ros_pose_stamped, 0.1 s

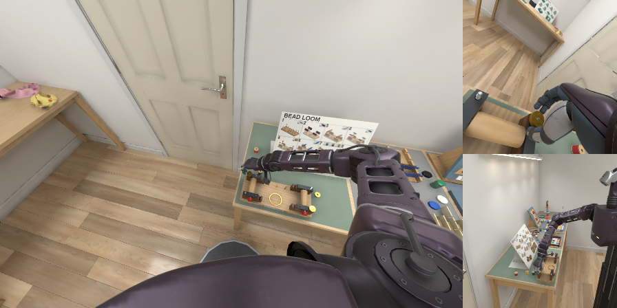R 454 -146 85, -1 0 -100, 63 78 0, 31, tips 12 18 105, 20 61 106, 5 61 105, -8 34 52, -18 33 49. Base. Head -8 55. Camera 123 -13 747, 57 -8 -82, -14 -99 0
pose: {position: {x: 0.4538, y: -0.1464, z: 0.0846}, orientation: {x: -0.335, y: -0.942, z: 0.001, w: 0.005}}
gripper: {position: 0.0307}
thumb: {thumb_x: 0.0122, thumb_y: 0.0178, thumb_z: 0.1046}
index: {index_x: 0.0199, index_y: 0.0610, index_z: 0.1056}
middle: {middle_x: 0.0050, middle_y: 0.0611, middle_z: 0.1049}
ring: {ring_x: -0.0082, ring_y: 0.0338, ring_z: 0.0520}
little: {little_x: -0.0182, little_y: 0.0326, little_z: 0.0487}
base: {forward: 0.0000, left: 0.0000, turn_left: 0.000}
head: {pan: -0.141, tilt: 0.959}

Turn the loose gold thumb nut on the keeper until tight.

pose: {position: {x: 0.4547, y: -0.1485, z: 0.0850}, orientation: {x: -0.260, y: -0.966, z: 0.005, w: 0.004}}
gripper: {position: 0.0308}
thumb: {thumb_x: 0.0124, thumb_y: 0.0176, thumb_z: 0.1047}
index: {index_x: 0.0199, index_y: 0.0609, index_z: 0.1056}
middle: {middle_x: 0.0050, middle_y: 0.0615, middle_z: 0.1048}
ring: {ring_x: -0.0082, ring_y: 0.0338, ring_z: 0.0540}
little: {little_x: -0.0181, little_y: 0.0324, little_z: 0.0490}
base: {forward: 0.0000, left: -0.0002, turn_left: 0.000}
head: {pan: -0.143, tilt: 0.958}
